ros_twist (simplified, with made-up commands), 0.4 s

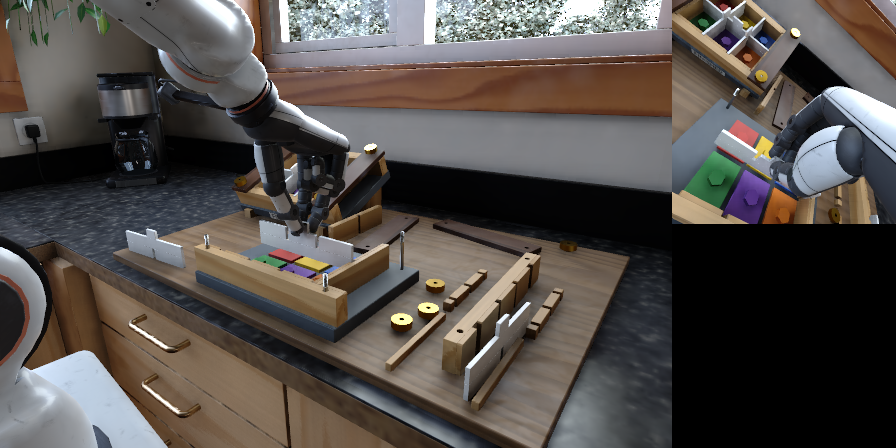R 482 110 118, 7 0 -100, 99 13 7, 0, tips 22 56 176, 33 77 177, 9 77 177, -14 62 80, -31 59 72. Base. Camera 76 -392 334, 65 68 -33, 72 -70 -3

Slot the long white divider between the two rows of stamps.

twist: {linear: {x: -0.001, y: 0.001, z: -0.050}, angular: {x: 0.00, y: 0.00, z: 0.00}}
gripper: {position: 0.000}
thumb: {thumb_x: 0.000, thumb_y: 0.000, thumb_z: 0.000}
index: {index_x: 0.000, index_y: 0.000, index_z: 0.000}
middle: {middle_x: 0.000, middle_y: 0.000, middle_z: 0.000}
ring: {ring_x: 0.000, ring_y: 0.000, ring_z: 0.000}
little: {little_x: 0.000, little_y: 0.000, little_z: 0.000}
cmd_vel: {linear: {x: 0.000, y: 0.000}, angular: {z: 0.000}}
